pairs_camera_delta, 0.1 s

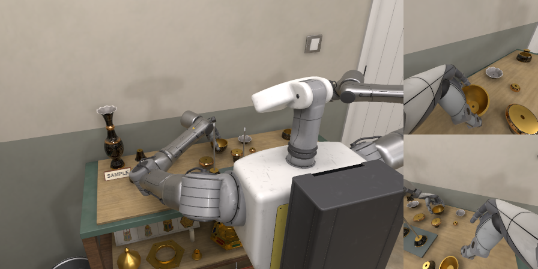R 420 -76 1273, -46 83 31, -27 -46 85, 41, tips 12 11 134, 16 90 135, 7 47 80, -11 43 71. L 84 38 1469, 52 77 38, -7 48 -87, 53, tips 11 -2 134, 17 -95 136, 7 -47 70, -11 -45 61. Base. Camera 1593, -3 -88 -48

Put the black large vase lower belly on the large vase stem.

R: rotation rx=+0.0 ry=+0.0 rz=-0.1 grip=+1 thumb thumb_x=+0 thumb_y=+0 thumb_z=+0 index index_x=+0 index_y=+0 index_z=+0 middle middle_x=+0 middle_y=+0 middle_z=+0 ring ring_x=+0 ring_y=+0 ring_z=+0 | L: position x=+0 y=-2 z=-2 grip=-15 thumb thumb_x=+2 thumb_y=-38 thumb_z=-4 index index_x=+2 index_y=+36 index_z=-6 middle middle_x=+0 middle_y=+0 middle_z=-1 ring ring_x=+0 ring_y=-1 ring_z=-1
